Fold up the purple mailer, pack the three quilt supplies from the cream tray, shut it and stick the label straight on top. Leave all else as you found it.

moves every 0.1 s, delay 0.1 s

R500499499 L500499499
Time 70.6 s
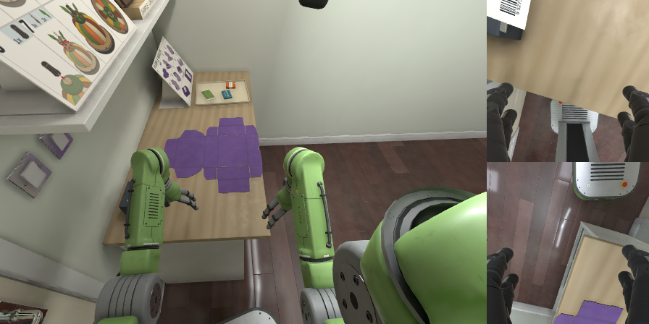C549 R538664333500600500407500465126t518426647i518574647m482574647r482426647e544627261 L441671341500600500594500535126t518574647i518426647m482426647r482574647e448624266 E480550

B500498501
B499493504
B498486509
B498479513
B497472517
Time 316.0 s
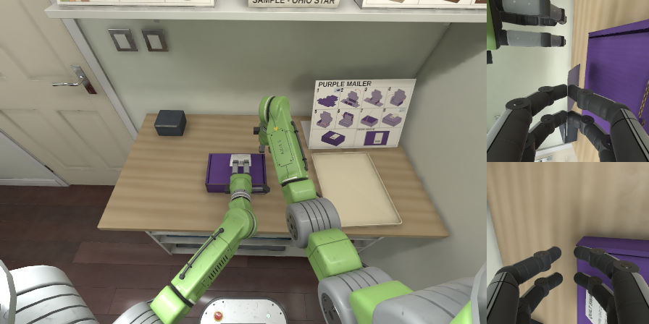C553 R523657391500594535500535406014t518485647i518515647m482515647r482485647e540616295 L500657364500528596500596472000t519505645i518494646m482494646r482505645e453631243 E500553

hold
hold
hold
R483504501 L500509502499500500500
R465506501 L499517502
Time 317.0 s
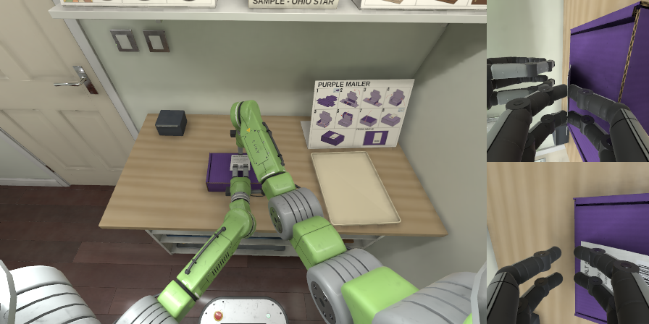C553 R502664394500594535500535406014t518485647i518515647m482515647r482485647e531613300 L499668368500531595500595469000t519505645i518494646m482494646r482505645e455633247 E500553

R494517495
R499514496
R500512497
R501511499
R501511499 L500499500t500491496i500513494m500513494r500488495
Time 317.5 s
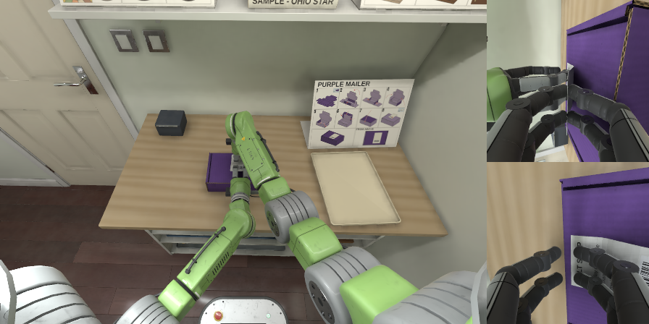C553 R499672393500593536500536407013t518485647i518514646m482514646r482485647e529615299 L499669368500531595500595469000t519505645i518494646m482494646r482505645e455633247 E500553

R501511499 L500497499501500500500t500497498i500505498m500505498r500496498
Ri500504502m500504502 L500495498502500500500t500501500i500499500m500499500r500501500
Ri500506503m500506503 L500494498502500500500t500501500i500499500m500499500
Ri500507503m500507503 L500493497502500500500t500501500i500498500m500498500r500501500
Ri500508504m500508504 Lt500501499i500497500m500497500r500501499
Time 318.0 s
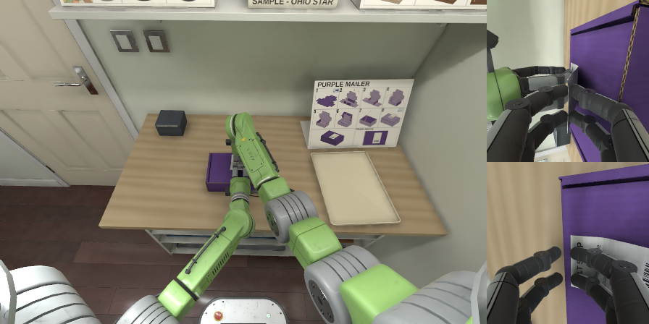C553 R499673394500593536500536407009t518485647i518510644m482511644r482485647e529615300 L499667369500529596499596471000t519509647i518493646m482493646r482509647e455633248 E500553

Ri500509504m500509504 Lt500503498i500494500m500493500r500503498
Ri500510505m500510504 Lt500510498i500488500m500488500r500509498
Ri500511505m500510504 Lt500515499i500485501m500485501r500515498
Ri500511505m500511505 Lt500514499r500514498
Ri500512505m500511505 Lt500510499r500510498
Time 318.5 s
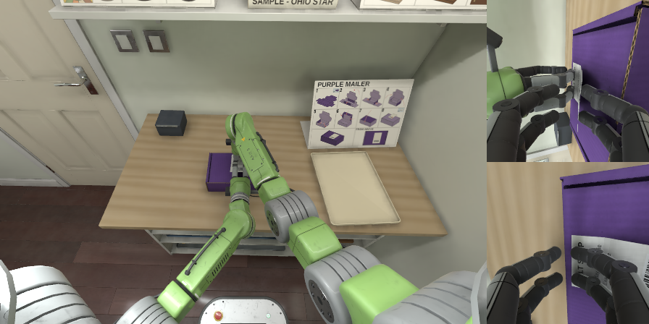C553 R499673394500593536500536407010t518485647i518511645m482512645r482485647e529615300 L499667368500528596499596472028t519524646i518480647m482480646r482524646e455633247 E500553

Ri500512505m500512504 Li500497500m500497500
Ri500513504m500512504 Lt500498500i500507498m500507498r500497499
Ri500513504m500513504 Lt500489499i500515495m500515495r500488498
Ri500514504 Lt500484497i500521493m500521493r500481496
Rm500513504 L500500497r500482495
